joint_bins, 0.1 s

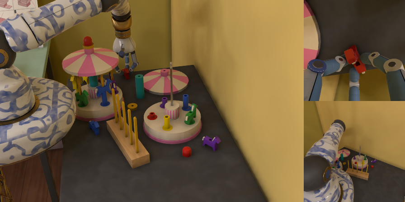R joints -25 76 50 72 -60 59 -55, 419 445 31, 0 0 -100, -74 67 0, 20, tips 0 -16 147, 17 10 147, -16 9 147. Torso joints 570. Base. Camera 313 -905 759, 12 83 -55, 98 -18 -4

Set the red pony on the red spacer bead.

131 123 129 133 130 129 131 32 128 129 128 128 128 128 129 126 128 128 128 128 128
